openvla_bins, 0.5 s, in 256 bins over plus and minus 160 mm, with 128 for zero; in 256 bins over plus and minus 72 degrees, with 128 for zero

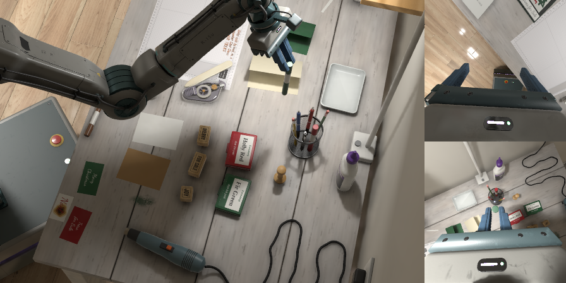R 167 -178 1595, 41 63 67, -56 75 -36, 16. L -175 -695 1995, 1 43 90, 50 78 -37, 110. Camera 1698, -1 -43 -90

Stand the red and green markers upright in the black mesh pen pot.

151 142 124 127 131 133 20 128 128 128 128 128 128 255
